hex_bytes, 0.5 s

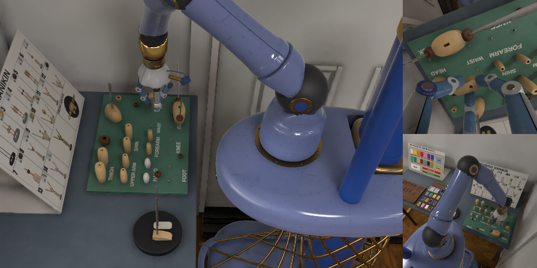R -83 1060 1055, 0 100 1, -75 1 -66, 21, tips 0 -17 146, 16 10 147, -18 10 149. Base. Camera 1160, 3 75 66, 100 -5 0

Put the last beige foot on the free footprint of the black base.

9558E96078177DFC6EF4C800800800800800800800800800800800800
